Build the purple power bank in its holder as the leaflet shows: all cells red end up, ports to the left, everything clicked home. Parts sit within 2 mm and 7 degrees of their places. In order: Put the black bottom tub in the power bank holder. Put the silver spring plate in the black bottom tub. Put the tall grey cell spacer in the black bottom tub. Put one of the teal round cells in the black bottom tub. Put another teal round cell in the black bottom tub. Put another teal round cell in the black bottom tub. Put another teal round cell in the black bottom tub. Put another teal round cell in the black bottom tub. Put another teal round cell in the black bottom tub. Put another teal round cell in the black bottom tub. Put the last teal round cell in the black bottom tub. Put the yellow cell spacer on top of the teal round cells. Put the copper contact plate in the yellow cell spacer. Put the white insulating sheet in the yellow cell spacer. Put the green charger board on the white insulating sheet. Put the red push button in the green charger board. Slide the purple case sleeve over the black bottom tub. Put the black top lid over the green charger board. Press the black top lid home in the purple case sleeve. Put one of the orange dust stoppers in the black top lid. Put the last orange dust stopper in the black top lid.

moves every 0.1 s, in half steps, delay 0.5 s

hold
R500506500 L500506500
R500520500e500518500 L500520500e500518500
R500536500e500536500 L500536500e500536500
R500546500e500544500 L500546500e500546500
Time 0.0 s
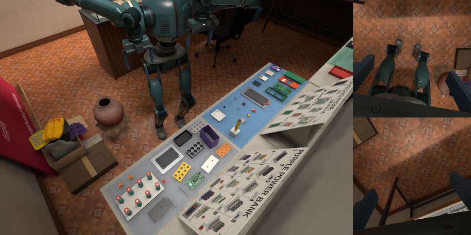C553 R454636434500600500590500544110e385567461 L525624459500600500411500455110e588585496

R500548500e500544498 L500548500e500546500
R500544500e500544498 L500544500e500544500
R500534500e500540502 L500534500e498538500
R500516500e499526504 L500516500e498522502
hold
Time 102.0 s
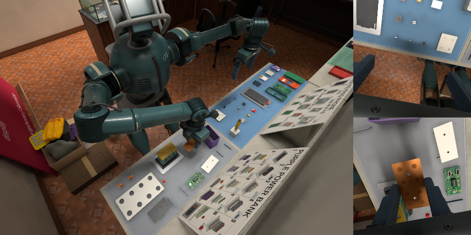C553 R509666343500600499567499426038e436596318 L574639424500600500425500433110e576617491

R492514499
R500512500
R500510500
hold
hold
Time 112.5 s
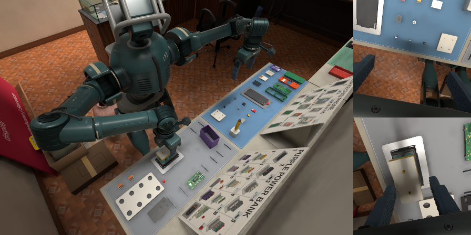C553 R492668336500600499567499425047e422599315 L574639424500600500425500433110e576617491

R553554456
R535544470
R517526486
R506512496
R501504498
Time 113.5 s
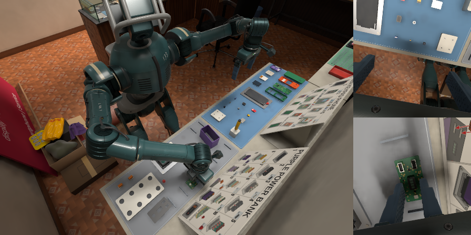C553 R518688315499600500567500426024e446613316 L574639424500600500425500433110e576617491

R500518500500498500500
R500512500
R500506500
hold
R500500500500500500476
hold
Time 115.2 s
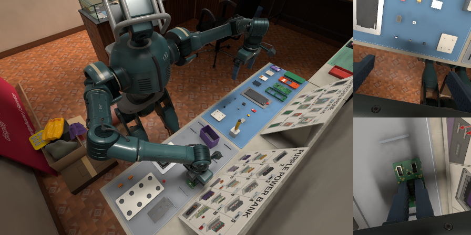C553 R518687315499600500567500426011e445612315 L574639424500600500425500433110e576617491

R425464560
R427472559
R432480555501502503500
R445488545
R461494533e470488504
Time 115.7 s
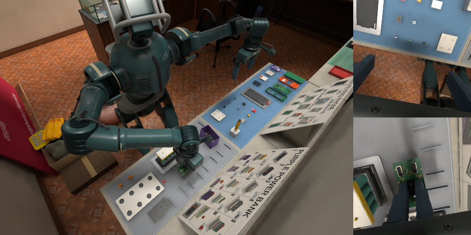C553 R504672326500600499567499426011e431601315 L574639424500600500425500433110e576616491

R479504517
R494512504
R500514500
R500510500
R500504500
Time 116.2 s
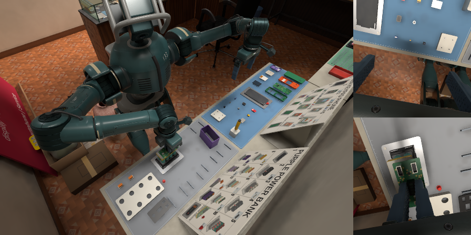C553 R488667339499600499567500425011e418598315 L574639424500600500425500433110e576616491

hold
hold
R500508500
R500514500
R500514500
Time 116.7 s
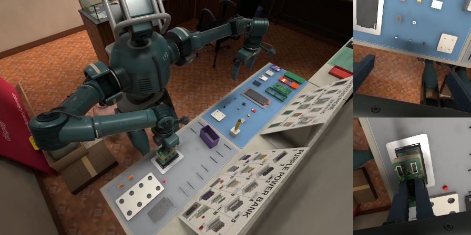C553 R487669339499600499567500425011e418598315 L574639424500600500425500433110e576616491

R501512498
R500510500
R500510500
hold
hold
hold
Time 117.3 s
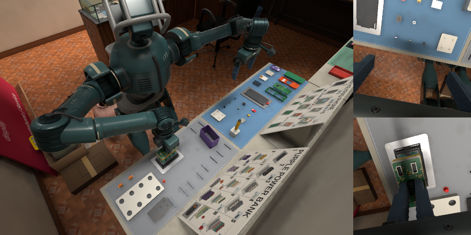C553 R487672339499600499567500425011e418600314 L574639424500600500425500433110e576616491

R500504500
R500502500500500500514
R500502500500500500509
hold
hold
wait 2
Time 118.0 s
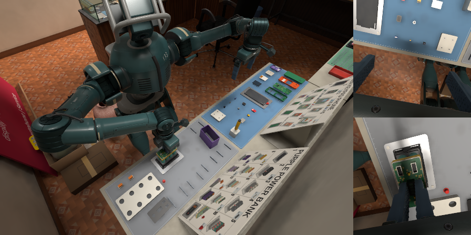C553 R487673339499600499567500425013e419600314 L574639424500600500425500433110e576617491

R500484500
R499470497
R497468483
R497476463500500500505
R494488436
R491504417
R490534414500500500497e479524493
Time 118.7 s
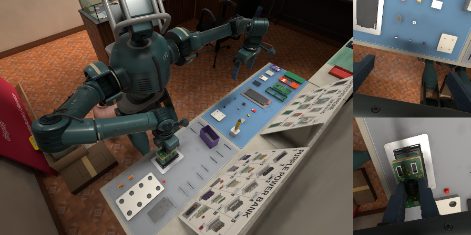C553 R487671339499600499567500425020e418599315 L574639424500600500425500433110e576616491

R492560426e486528492
R493578447500500500507e502534490
R496584465
R498572484
R500554496
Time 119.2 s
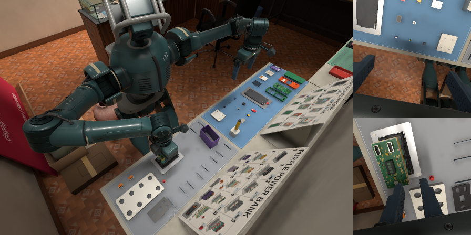C553 R486668324499600500567500425025e411602314 L574639424500600500425500433110e576616491

R501532498
R500514500
R500504500
hold
hold
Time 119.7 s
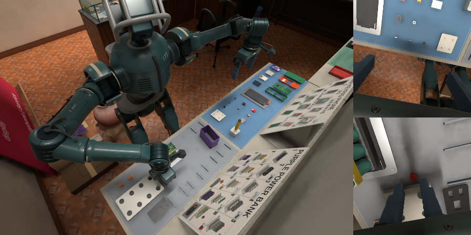C553 R484688313499600500567501426022e413611311 L574639424500600500425500433110e576616491

hold
R500508500
R502518501
R502518501
R499512502
hold
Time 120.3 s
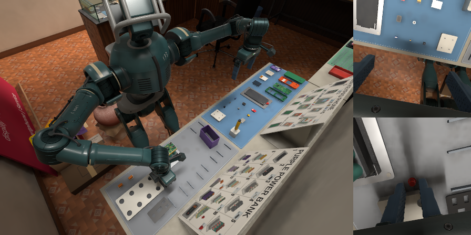C553 R484691313499600500567501426022e413612311 L574639424500600500425500433110e576616491

hold
R500500500500500500478
hold
hold
hold
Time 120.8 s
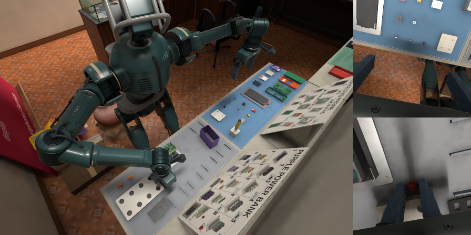C553 R485694313499600500567501426022e414613311 L574639424500600500425500433110e576616491

hold
hold
R500476500
R500450500
R500430504e490466508
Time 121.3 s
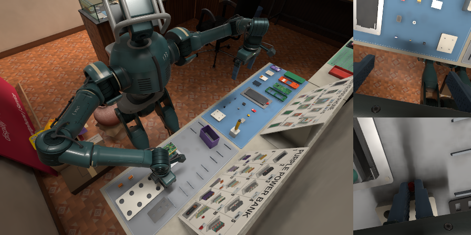C553 R484694313499600500567501426009e414613311 L574639424500600500425500433110e576616491

R499418513
R497414531
R493420550
R490438566
R489458574
R491484564
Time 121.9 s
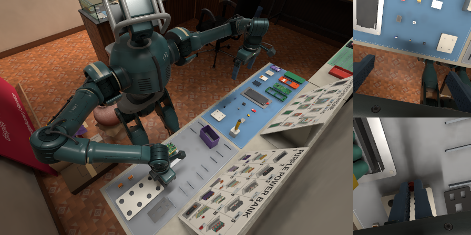C553 R484682314499600500567500426008e411607313 L574639424500600500425500433110e576616491

R495504546e507488503
R497516525
R499516508
R500512500
R501508498
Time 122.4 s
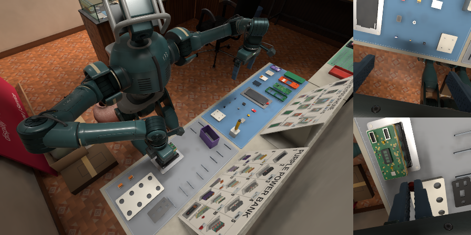C553 R482665330499600499567500425008e409600315 L574639424500600500425500433110e576616491

hold
R500502500
hold
hold
R501508498
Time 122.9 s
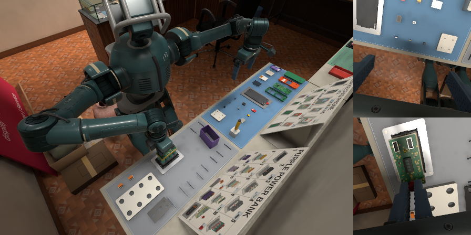C553 R482669334499600500567500425008e410600315 L574639424500600500425500433110e576616491

R501514498
R500514500
R500512500
hold
hold
hold
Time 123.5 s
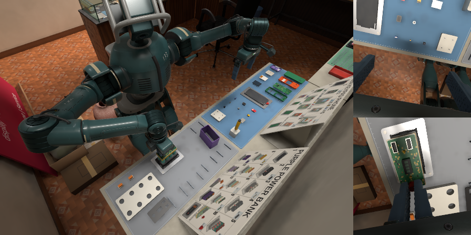C553 R482671334499600500567500425008e411601314 L574639424500600500425500433110e576616491

R500502500500500500515
R500502500500500500510
R500502500
hold
hold
hold
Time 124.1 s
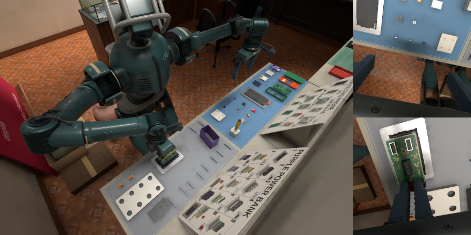C553 R482672334499600500567500425012e411602314 L574639424500600500425500433110e576616491

R500484500
R504468502500500500505
R517466510500502500500
R537474521500504500514
R553488528500506500500
R562498532500506500519e573480509
R561504534500504500500e572482510
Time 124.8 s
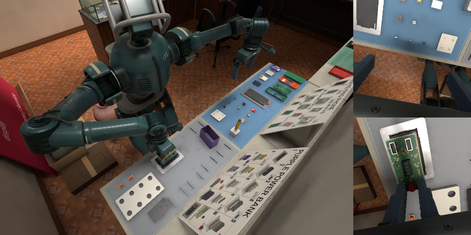C553 R482670334499600500567500425019e410601315 L574639424500600500425500433110e576616491

R556506532500504500522
R554508531500504500500
R557510530501504498522
R560512533501504498500
R561512534500504500521
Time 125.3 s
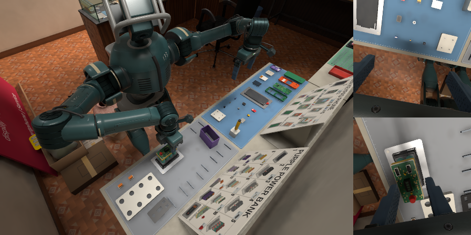C553 R494666341499600499563500423050e426596316 L574639424500600500425500433110e576616491

R569516537500504500500
R580520542500506500509e582508537
R588524548500506500500
R588524548499506497500
R572524539499506497500
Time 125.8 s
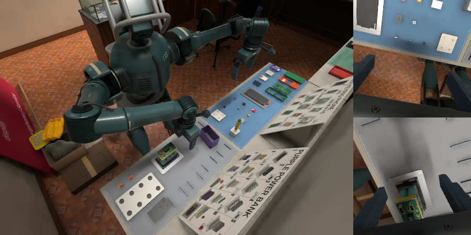C553 R512669351499600500560500420091e445596321 L574639424500600500425500433110e576616491

R551520527
R527514514501502498500
R509508504
hold
hold
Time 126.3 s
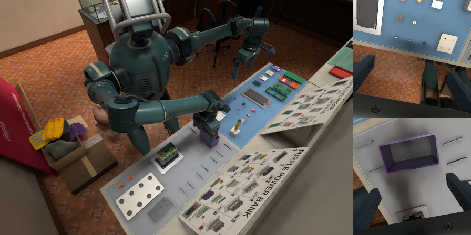C553 R533675363499600499556500417100e467601332 L574639424500600500425500433110e576617491

hold
R501516498
R502534496
R501540498
R500534500
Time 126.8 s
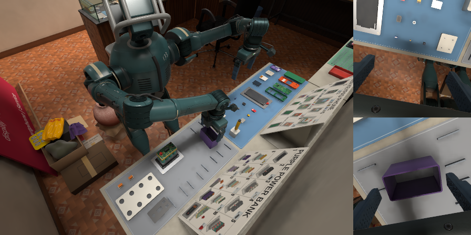C553 R537677365500600500555500416100e470603334 L574639424500600500425500433110e576617491

R500518500498500499500
R500506500
hold
R500500500500502500477
hold
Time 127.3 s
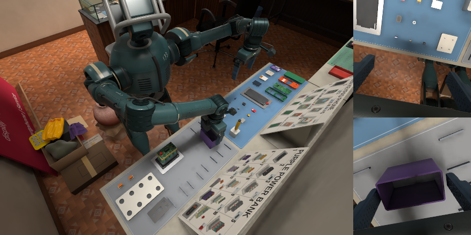C553 R537685364500600499555500416100e472607334 L574639424500600500425500433110e576617491

hold
hold
hold
hold
R500476500
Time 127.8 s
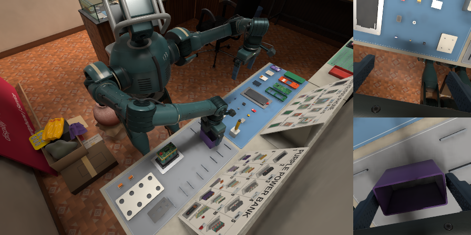C553 R537685364500600499554499416090e472607334 L574639424500600500425500433110e576617491

R496452498500502500500
R482432492500522500500
R462424483500544500500e457442489
R441426471502558501500e437436480
R423438461501566503500
R410450455501568503500
R405458453501568503500
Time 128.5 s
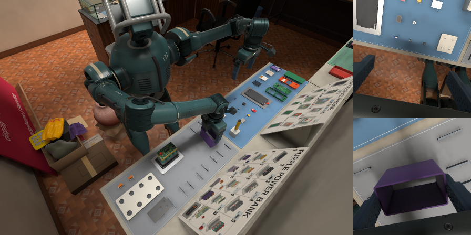C553 R536678364500600499552499415087e469602333 L574639424500600500425500433110e576617491

R403466452502568501500
R403472452502570501500
R403480452501572503500e394478492
R409488455501570503500
R428500465499560502500
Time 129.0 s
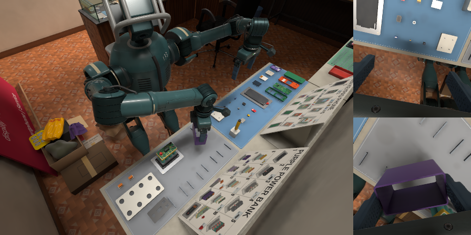C553 R517661354500600499497499400087e446587326 L574639424500600500425500433110e576616491

R450512475499544502500
R473518486499524502500
R492516494
R500512500
R502508501
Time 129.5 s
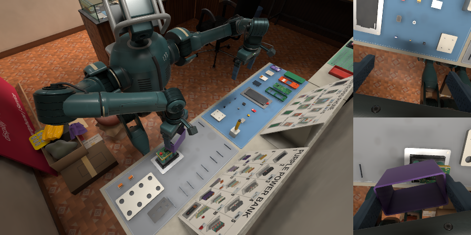C553 R492655342500600500437500423087e419583323 L574639424500600500425500433110e576617491

R500504500
hold
hold
hold
R494512499494500489500
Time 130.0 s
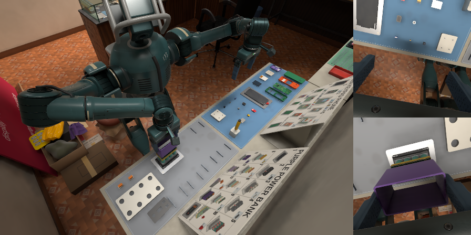C553 R487659339499600499425499433087e416584322 L574639424500600500425500433110e576617491

R488522501488500477500
R490520502492500483500
R497512501
R504508500500500500500
R506504501
R507502499502502505500
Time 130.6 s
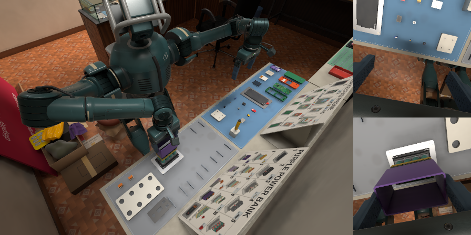C553 R486661339505600496426501433087e412585322 L575639424500600500425500433110e576617491

R507504499504500511500
R507508499505500513500
R505510498505500513500
R501508498505500509500e522496501
R498508499e508496501
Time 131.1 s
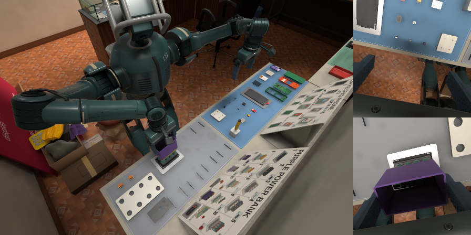C553 R486664339510599494426503433087e413586322 L574639424500600500425500433110e576617491

hold
hold
R500500500
hold
R500502500
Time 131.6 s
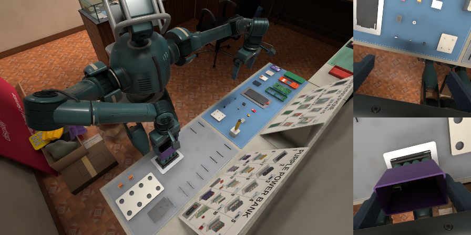C553 R488666339499600498425498434087e419585321 L574639424500600500425500433110e576616491

R500518500
R500534500
R499540502e511526485
R497540501e508536482
R498530499e506526487
R500518500e507514494
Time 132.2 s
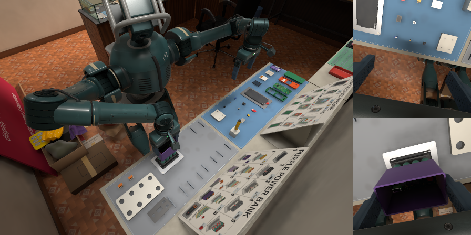C553 R487668339499600498425498434087e419586321 L574639424500600500425500433110e576616491

R500514500
R500512500
R500508500
R500508500
hold
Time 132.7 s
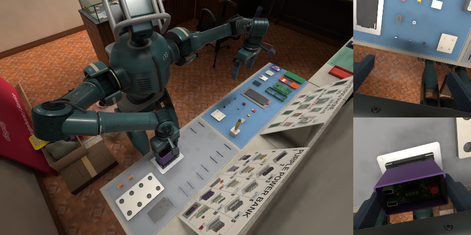C553 R487677339499600498425498433087e421592318 L574639424500600500425500433110e576616491

hold
R500504500
R500502500500500500514
R500502500500500500509
hold
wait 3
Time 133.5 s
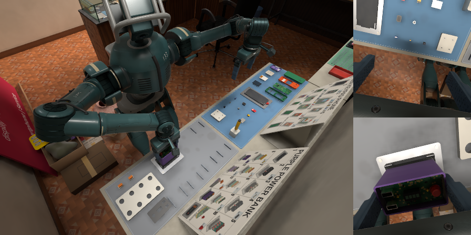C553 R487677339499600498425498433089e422592318 L574639424500600500425500433110e576616491

R500478500
R499456497500496500500
R499442488500480500500
R498442475500462500491
R494460449500444500500
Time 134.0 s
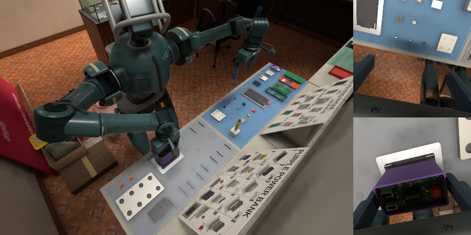C553 R487677339499600498425498433096e422593317 L574639424500600500425500433110e576616491

R492482424500432500483
R490506410502426501500e474530489
R491524404500424500486
R491536404500424500500
R490544406497426501494
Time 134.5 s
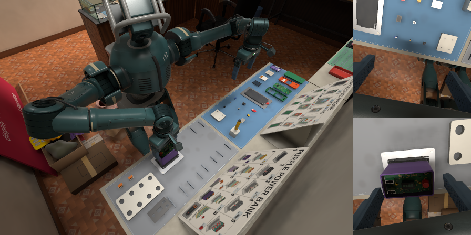C553 R487665333500600498446498416087e415592318 L574639424500600500425500433110e576616491

R488552409498428499500
R491556413498430499500
R491558417498432499500
R493560427499436502500e519530491
R495554447499450502500e519524493
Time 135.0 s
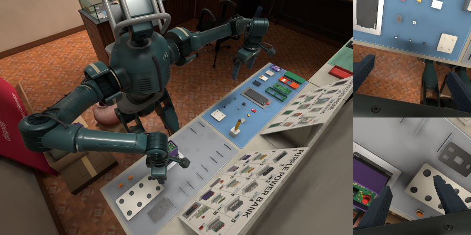C553 R484671308499600500512500401060e410602314 L574639424500600500425500433110e576617491

R499544469498468499500e513518495
R499528487e503512497
R499512497498496499500
R500502500
R500500500500500500500
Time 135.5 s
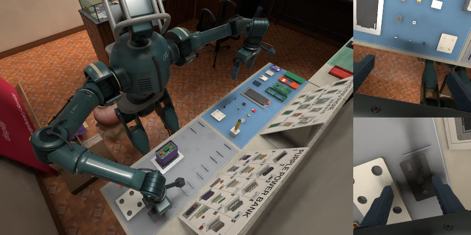C553 R482687288498600501565502424060e413612311 L574639424500600500425500433110e576616491

hold
hold
R502510501
R502518501
R500516500
R500510500
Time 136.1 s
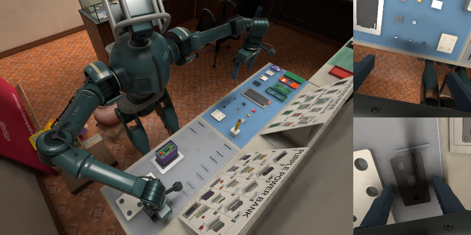C553 R482690286499600500570501428060e414613311 L574639424500600500425500433110e576616491

hold
hold
R500500500500500500483
hold
hold
hold
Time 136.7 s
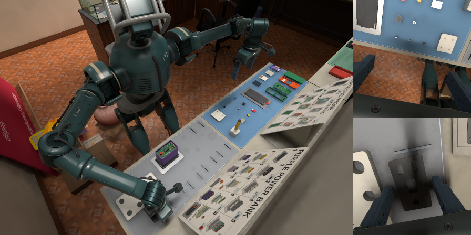C553 R482694286499600500570501428060e415615311 L574639424500600500425500433110e576616491

R500500500500500500493
hold
hold
R500476500
R501452503
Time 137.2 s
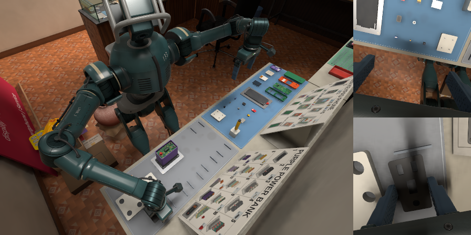C553 R482694286499600500570501428047e415615311 L574639424500600500425500433110e576616491

R503432519
R504426539
R506428564502502501500
R511438584e491462511
R510450594500502500500
R510458601
R511466603502502501500
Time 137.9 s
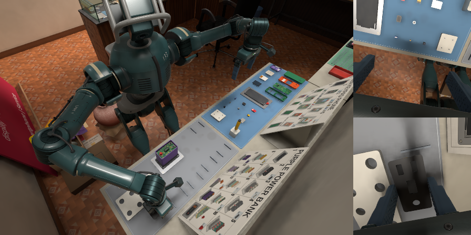C553 R482679292499600499570500428047e412610312 L574639424500600500425500433110e576616491

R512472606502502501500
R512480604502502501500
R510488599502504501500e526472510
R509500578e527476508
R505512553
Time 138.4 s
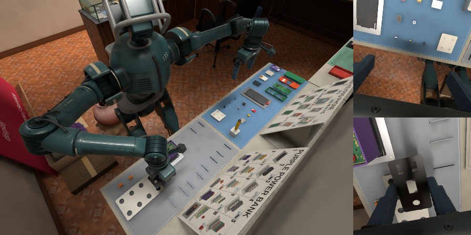C553 R485667315499600499568500427047e410601314 L574639424500600500425500433110e576616491

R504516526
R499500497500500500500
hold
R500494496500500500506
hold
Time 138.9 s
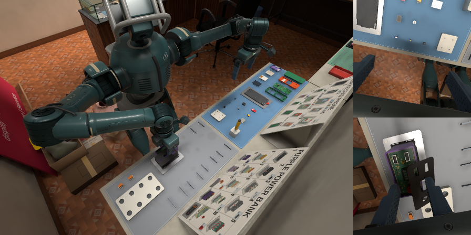C553 R487665338499600499567500425040e417595316 L574639424500600500425500433110e576616491

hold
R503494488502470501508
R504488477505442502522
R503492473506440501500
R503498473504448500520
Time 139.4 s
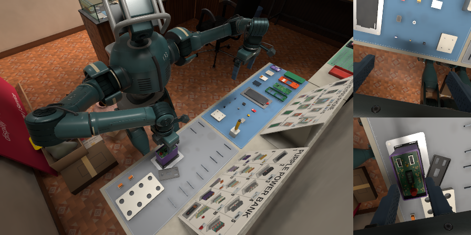C553 R487665338499600499567500425046e417595316 L574639424500600500425500433110e576616491

R504504471504450502500e504510495
R505514469504450502514e511512496
R506532468505442502500e512522492 L500500500
R505552465505436502500
R503574469504442502500
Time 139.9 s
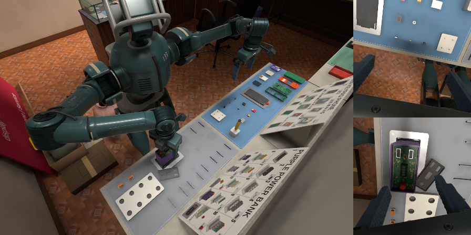C553 R488663333497600502591504459077e416599315 L574639424500600500425500433110e576616491

R504586477504454502500
R503576488502474501500
R501558494500490500500
R498534499
R500514500
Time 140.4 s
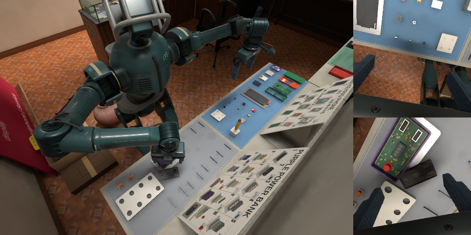C553 R489675324492600505599507511091e419606312 L574639424500600500425500433110e576616491

hold
R500500500
hold
R500500500
R500502500
